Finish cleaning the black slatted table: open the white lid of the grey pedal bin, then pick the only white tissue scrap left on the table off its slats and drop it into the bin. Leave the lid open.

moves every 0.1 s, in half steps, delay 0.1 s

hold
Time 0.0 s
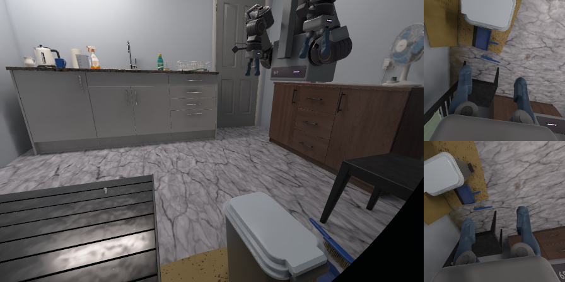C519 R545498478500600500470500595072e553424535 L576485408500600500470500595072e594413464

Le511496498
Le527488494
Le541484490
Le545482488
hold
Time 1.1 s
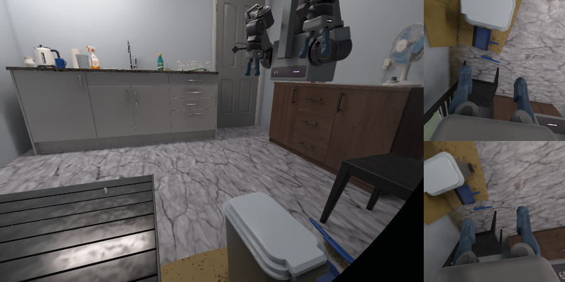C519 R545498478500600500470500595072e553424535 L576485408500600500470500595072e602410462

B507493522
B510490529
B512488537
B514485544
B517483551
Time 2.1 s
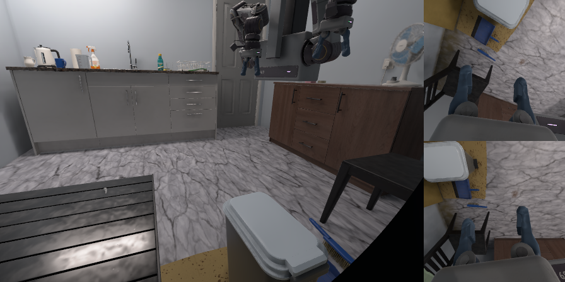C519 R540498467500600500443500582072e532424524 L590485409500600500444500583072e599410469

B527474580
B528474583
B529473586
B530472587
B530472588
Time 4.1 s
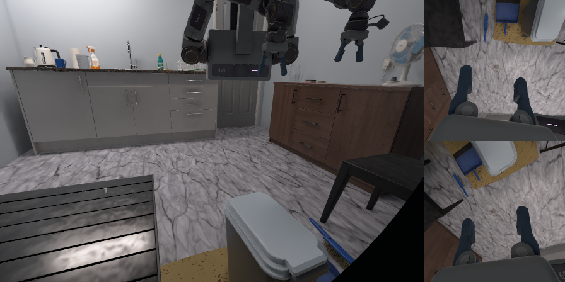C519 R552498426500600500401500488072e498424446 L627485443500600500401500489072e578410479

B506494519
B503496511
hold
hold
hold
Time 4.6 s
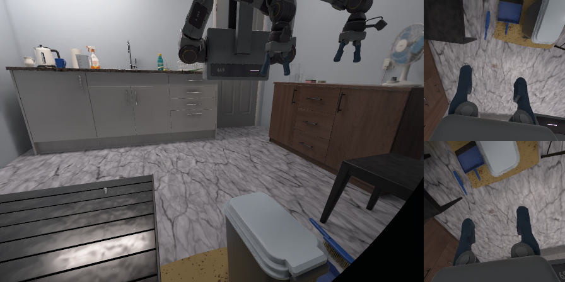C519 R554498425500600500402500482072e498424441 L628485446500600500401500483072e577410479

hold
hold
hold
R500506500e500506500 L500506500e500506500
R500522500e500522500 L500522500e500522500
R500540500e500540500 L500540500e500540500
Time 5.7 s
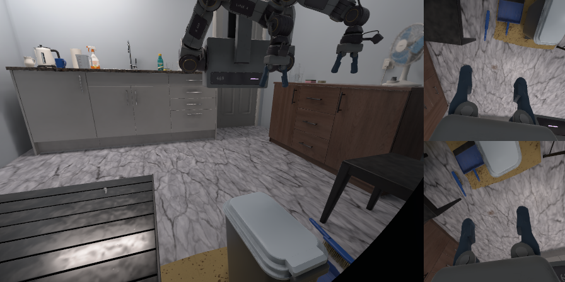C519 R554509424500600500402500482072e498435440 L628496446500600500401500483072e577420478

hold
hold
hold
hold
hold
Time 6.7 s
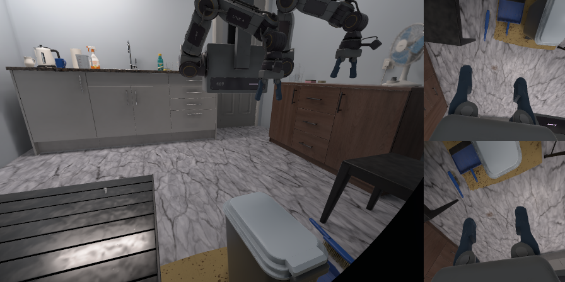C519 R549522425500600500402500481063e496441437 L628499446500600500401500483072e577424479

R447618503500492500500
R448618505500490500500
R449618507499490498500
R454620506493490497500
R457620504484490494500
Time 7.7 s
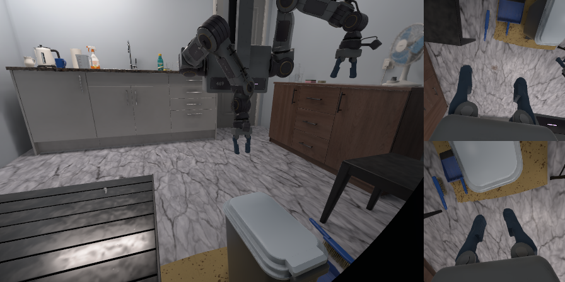C519 R530575426508597479405501468030e500468421 L628499446500600500401500483072e577424479

R483618506461492487500e497670492
R487606509467494490500e483656499
R490586507478496493500e481616508
R493554504488498496500e485568507
hold
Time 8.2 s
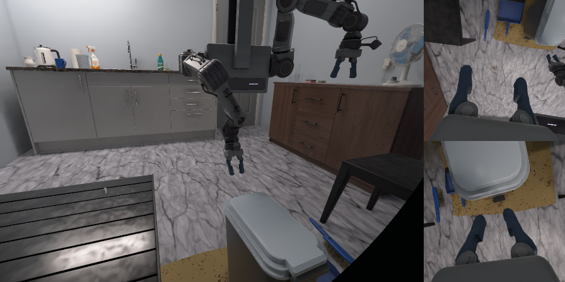C519 R526598428517589457407500463030e500499420 L628499446500600500401500483072e577424479

hold
hold
R502526499493500497500
R502552499484500494500e496560519
R503578498472500490500e497592535
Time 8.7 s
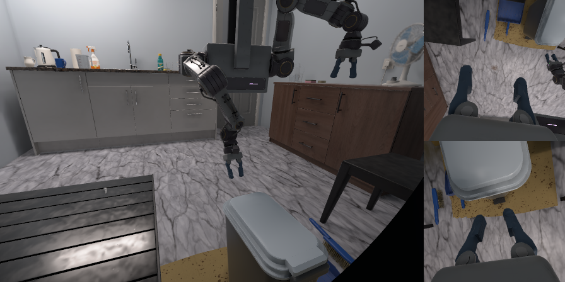C519 R526602428518587454407500463030e499504420 L628499446500600500401500483072e577424479

R504588495465500487500e498602549
R507588488461500485500e507598562
R510580482461500485500e509588568
R514566477467500486500e509574568
R514554474474500489500e503560560
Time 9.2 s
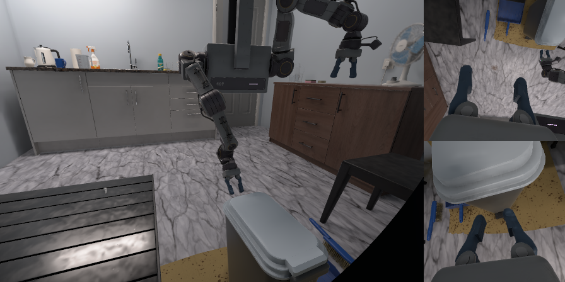C519 R528620425525571434407499464030e500524431 L628499446500600500401500483072e577424479

R516540470482498490500e501544545
R515530469490498495500
R514516467
R514502470499500498500
R510488475e495490484
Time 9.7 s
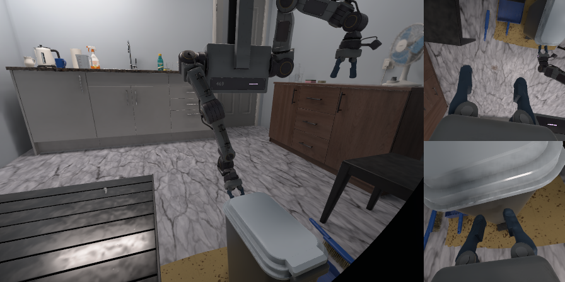C519 R531627419529562427407500463030e501533441 L628499446500600500401500483072e577424479

R507478481e491482475
R503468491
R501460494
R501446497
R502430496
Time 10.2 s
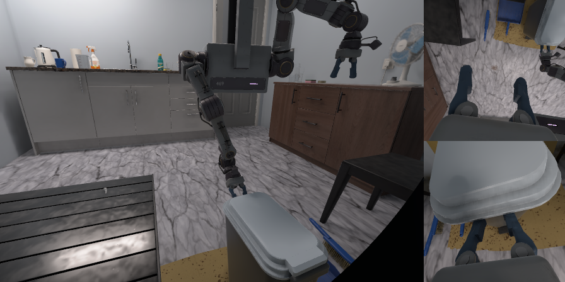C519 R532621416529562427407500463030e499529436 L628499446500600500401500483072e577424479

R504406488
R507386478
R513374468
R518370458
R522372445
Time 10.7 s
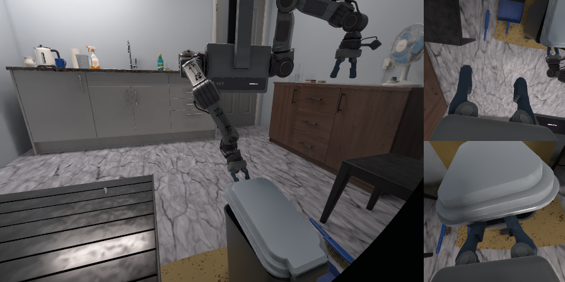C519 R533599413529562427407500463030e494515423 L628499446500600500401500483072e577424479

R526374438
R530380428
R533386422
R534392416497500499500
R535394411494500499500
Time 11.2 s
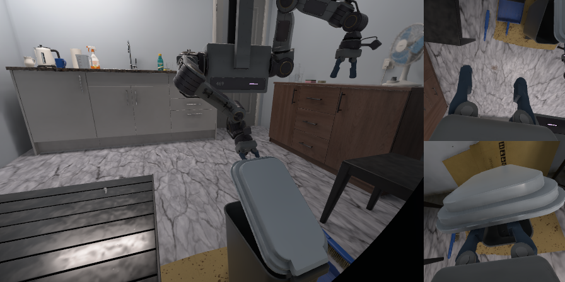C519 R539573399529562427407500463030e480503415 L628499446500600500401500483072e577424479

R536398408489500498500e492448491
R538402404484500494500 L500500500
R540408400477500491500
R541414395475500490500
R545424390474500489500
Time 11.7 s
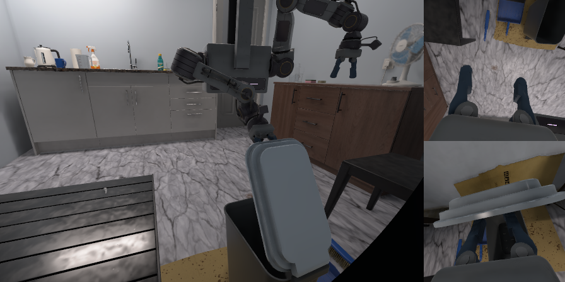C519 R547552378531553421407500463030e479491413 L628499446500600500401500483072e577424479

R548432386474500489500
R548444383474500489500
R547454381474500489500
R544466391476498489500
R538476404480498491500
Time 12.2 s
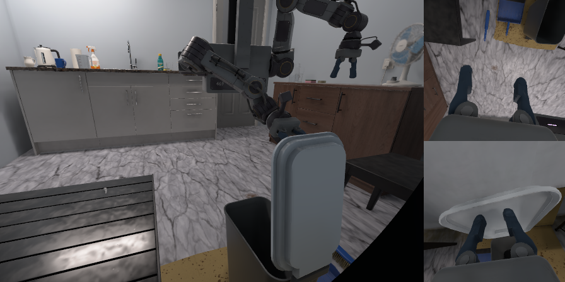C519 R557539353534535413407500464030e488484414 L628499446500600500401500483072e577424479

R530484426485498495500
R524492442489500498500
R519498459493500497500
R514500470
R509500477
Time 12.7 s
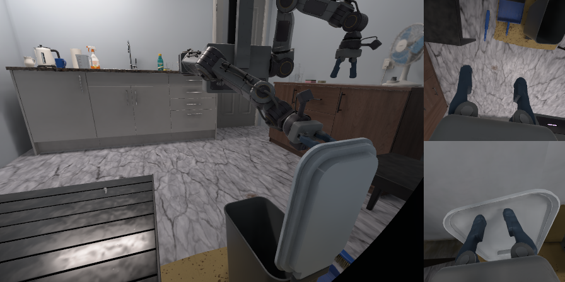C519 R563536338535525410407500463030e499490418 L628499446500600500401500483072e577424479

R506502484
R503502491
R502502496
hold
hold
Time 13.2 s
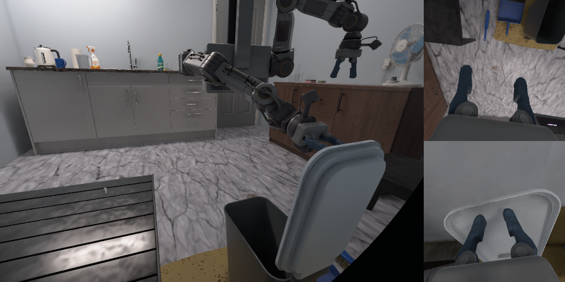C519 R564536335536525410407500463030e502494419 L628499446500600500401500483072e577424479

hold
R475502514501498502491
R447504529505498504500e429452467
R411508543513496508500e395430463
R391512552521494515500e379426471
R378518555528490518500e377426482
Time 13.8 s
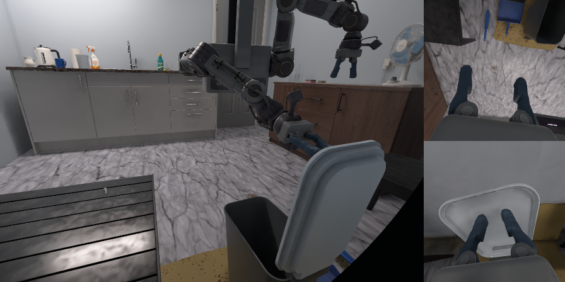C519 R555537340536529411408499462021e493487415 L628499446500600500401500483072e577424479

R374520555532490520500e378432496
R369524552532490520500
R368526550530490521500
R366528546530490521500
R367530545533488522500
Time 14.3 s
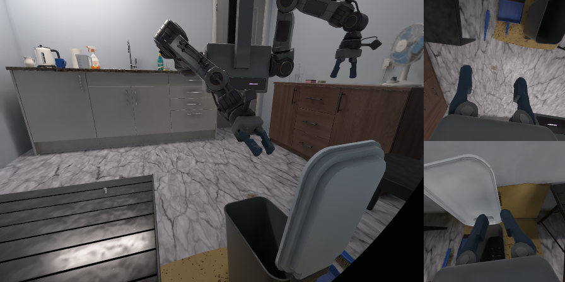C519 R527542352536553423411494454021e467473414 L628499446499600500401500483072e577424479

R366530544533490522500
R366532544533490522500
R365534542533490522500e418484539
R365536542533490522500
R365536542533490522500
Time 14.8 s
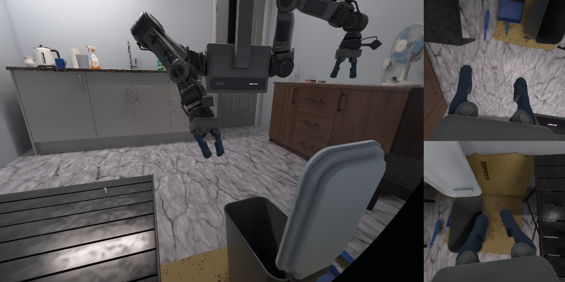C519 R498548361531574441416492446021e448466421 L628499446500600500401500483072e577424479

R367536541530490521500
R367538541530490521500
R366540539530490521500
R366544539533490522500
R367546538533488522500
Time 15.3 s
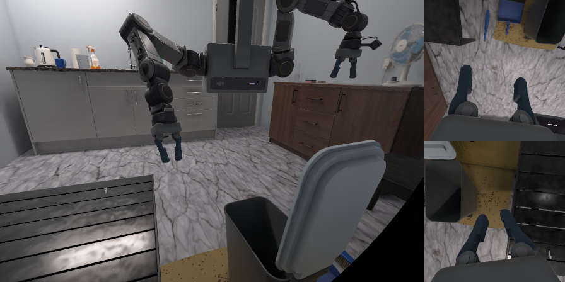C519 R470556370523589461422493438021e435465429 L628499446500600500401500483072e577424479

R366548536533490522500e489512505
R366550536531490523500e495520496
R369552537531490523500e502526489
R372556535530490521500
R377562534529490519500
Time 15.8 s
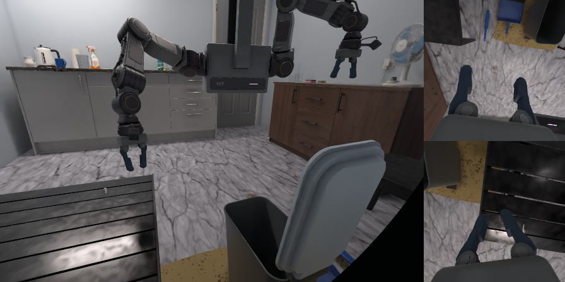C519 R441567378510598485428497431021e433468430 L628499446500600500401500483072e577424479

R380568532525492517500
R395572530516494514500
R414570522508496509500
R440560518503498505500
R462548511
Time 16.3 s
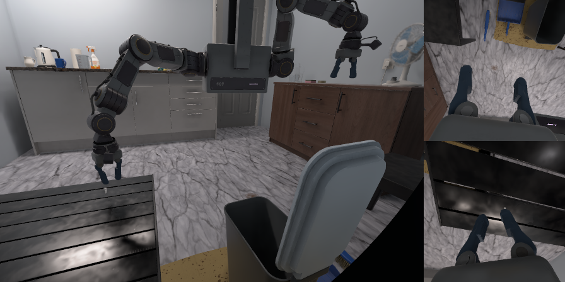C519 R419581384501600500432500427021e435481425 L628499446500600500401500483072e577424479

R480530506
hold
hold
hold
R499500498500502500500
R496502500500506500500
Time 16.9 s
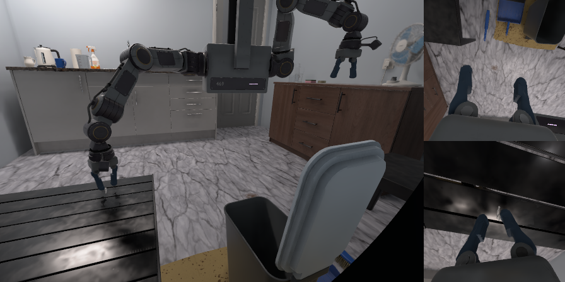C519 R415586385500600500432500427021e435487425 L628499446500600500401500483072e577424479

R491504501500510500500
R489506502500512500500
R489508502500512500500
R492510503500514500500
R494510502500514500500
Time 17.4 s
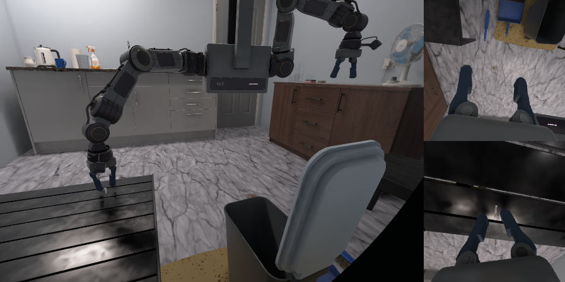C519 R413587386500600500427500432021e434489425 L628499446500600500401500483072e577424479

R497510502
R498508501500506500500
R500508500
R500508500
R500508500
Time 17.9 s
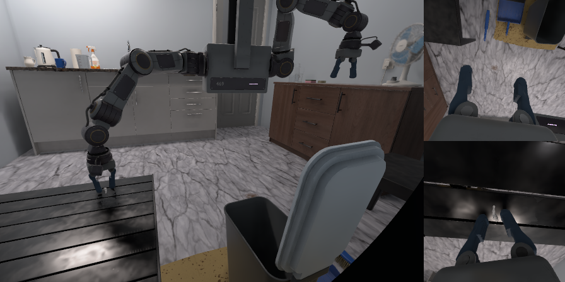C519 R412589386500600500422500437021e434491426 L628499446500600500401500483072e577424479

R500508500
R500500500
hold
hold
hold
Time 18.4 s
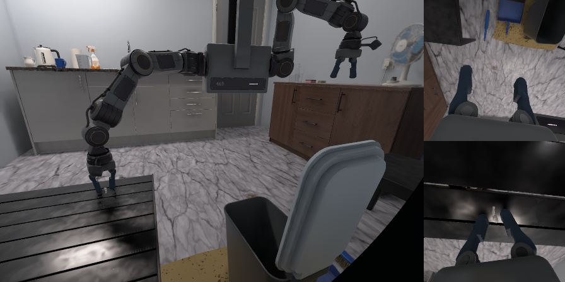C519 R412590386500600500422500437021e434491426 L628499446500600500401500483072e577424479

hold
hold
R500500500500500500494
R500502500500500500489
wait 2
R501502502
R500502500500500500497
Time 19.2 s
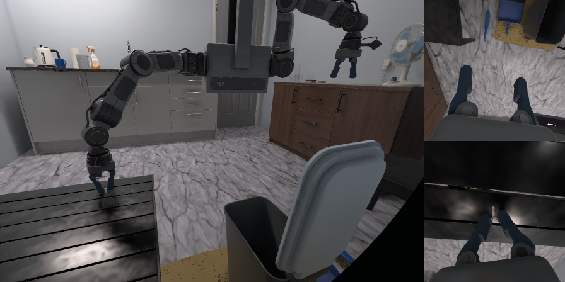C519 R412590386500600500422500437010e434492426 L628499446500600500401500483072e577424479

hold
hold
hold
R501490502
R501478502
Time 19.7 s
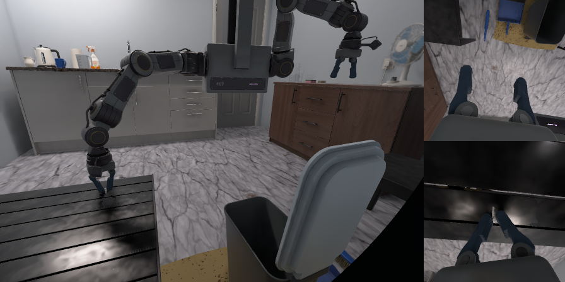C519 R412590386500600500422500437006e434492426 L627499446500600500401500483072e577424479

R500458500
R500448500
R500458500
hold
R500494500
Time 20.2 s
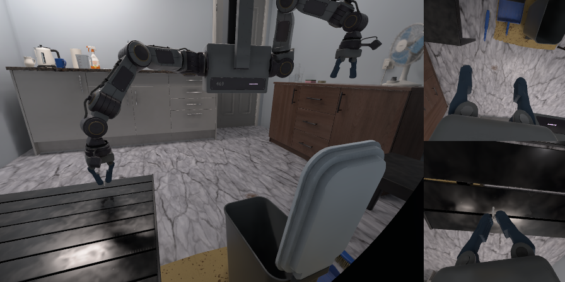C519 R412582386500600500422500437006e433484427 L627499446500600500401500483072e577424479

hold
hold
R500500500
hold
R516498502
R540494503
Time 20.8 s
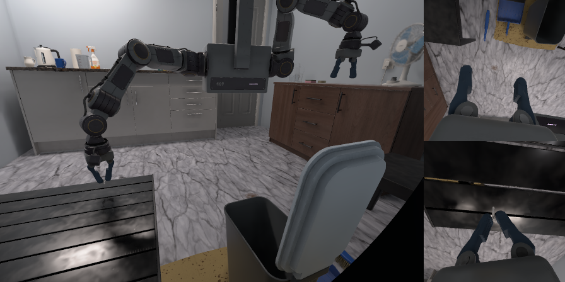C519 R412582386500600500422500437006e433484427 L628499446500600500401500483072e577424479

R575490502
R605488504
R626488504
R635488506
R636492505496500498500e531476485
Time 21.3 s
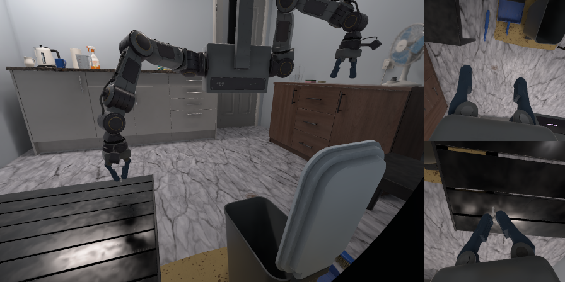C519 R429580387500600500422500437006e436477425 L628499446500600500401500483072e577424479

R636494505495500496500e531484485
R637498506494500494500e534492483
R639502505493500493500e541498478
R639506505492500491500
R638510504492498491500
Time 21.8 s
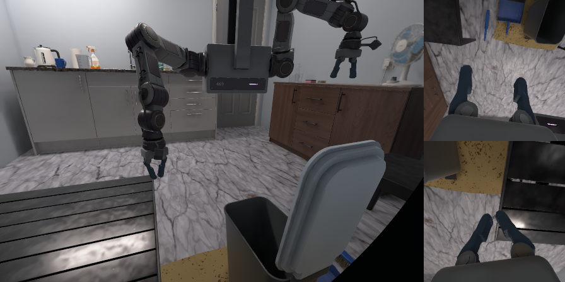C519 R458579388502600496422499437006e444474421 L628499446500600500401500483072e577424479

R636512505492498491500
R636516505492500491500
R636520505490500492500
R636526505490500492500
R634532504490500492500
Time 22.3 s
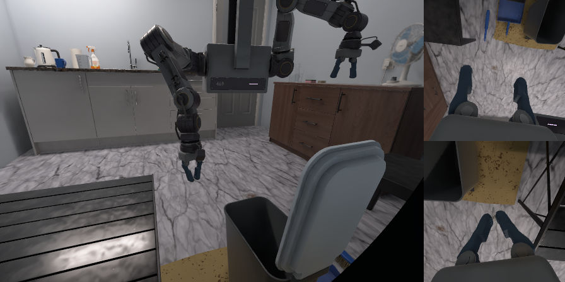C519 R488582388508599490422500437006e458477415 L628499446500600500401500483072e577424479

R632536505492500491500e582552487
R629542504490500492500
R626550504490500492500
R621560503490500492500
R616570503490500492500
